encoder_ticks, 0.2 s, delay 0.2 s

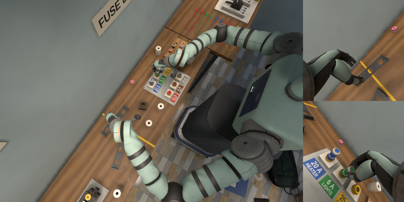R joints 67 28 -59 94 60 -95 93, 544 -1 77, 1 2 -100, 99 16 1, 14, tips 13 27 104, 18 54 105, 3 53 105. L joints 43 69 -25 95 85 -78 44, 569 375 149, 0 0 -100, -99 10 0, 45, tips 12 -11 104, 18 -69 105, 3 -68 105. Torso joints 249. Base. Camera 370 397 860, 14 -27 -95, -86 -51 2
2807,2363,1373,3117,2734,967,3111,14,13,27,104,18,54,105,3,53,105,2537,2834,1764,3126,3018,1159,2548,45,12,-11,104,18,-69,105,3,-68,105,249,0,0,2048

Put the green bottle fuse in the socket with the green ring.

2806,2362,1371,3115,2730,970,3110,16,13,25,104,18,56,105,3,54,105,2538,2834,1764,3125,3018,1159,2548,46,12,-10,104,18,-69,105,3,-69,105,249,0,0,2048
